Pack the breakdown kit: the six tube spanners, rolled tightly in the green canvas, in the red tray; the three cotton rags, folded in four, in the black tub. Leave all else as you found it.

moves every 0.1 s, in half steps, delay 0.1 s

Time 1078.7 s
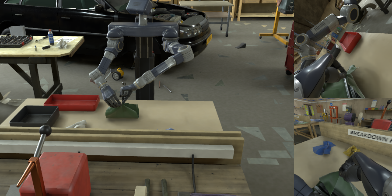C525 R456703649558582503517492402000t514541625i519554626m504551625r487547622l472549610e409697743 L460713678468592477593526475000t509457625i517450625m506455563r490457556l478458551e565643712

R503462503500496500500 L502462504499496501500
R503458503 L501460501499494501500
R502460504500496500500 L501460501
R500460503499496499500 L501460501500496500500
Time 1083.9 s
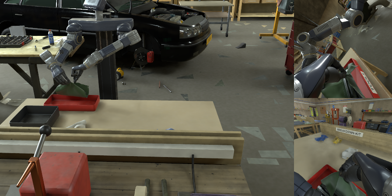C525 R367689704558582506522491403000t514541625i519554626m504551625r487547622l472549610e319690792 L370699731470592475595526482000t509457625i517450625m506455563r490457556l478458551e475631768

R496526502 L499524501
R496524502 L499524501
R499526501 L497524500
R499526501 L497526500
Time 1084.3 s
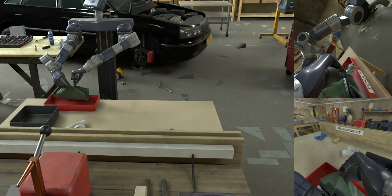C525 R366696703558581506522492403000t514541625i519554626m504551625r487547622l472549610e319693794 L370705731470592475595526482000t509457625i517450625m506455563r490457556l478458551e474636766

R499524501 L499524501
R497524503 L499524501
R497522503 L499520501
R499514501 L500514503
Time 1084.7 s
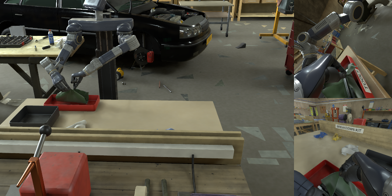C525 R365702703558582506522491403000t514541625i519554626m504551625r487547622l472549610e320696796 L369711730470592475595526482000t509457625i517450625m506455563r490457556l478458551e473640765

R501508501 L501508501
hold
hold
R500498503
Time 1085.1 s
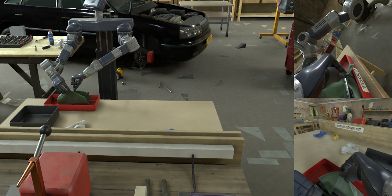C525 R365704703558582506522491403000t514541625i519554626m504551625r487547622l472549610e320696796 L369713730470592475595526482000t509457625i517450625m506455563r490457556l478458551e473641765

hold
hold
hold
hold
